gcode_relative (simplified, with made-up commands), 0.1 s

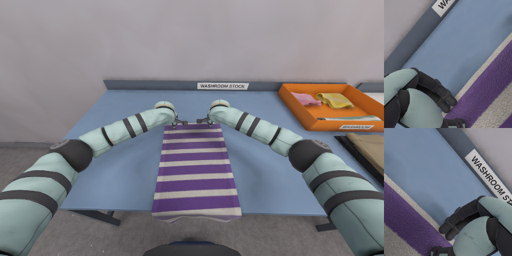R 676 -94 816, 5 0 -100, 100 -1 5, 19, tips 13 24 104, 18 55 105, 4 55 105. L 665 89 816, 5 0 -100, -100 2 -5, 19, tips 13 -23 104, 17 -55 105, 3 -55 105. Base. Head 0 34. Camera 192 0 1295, 69 0 -73, 0 -100 0

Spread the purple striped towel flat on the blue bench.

T1 G91 G1 X2.9 Y-0.9 Z0.2 A0.0 B0.0 C0.0 S19.6
T2 G91 G1 X3.8 Y-1.0 Z-0.6 A0.0 B0.0 C0.0 S19.7
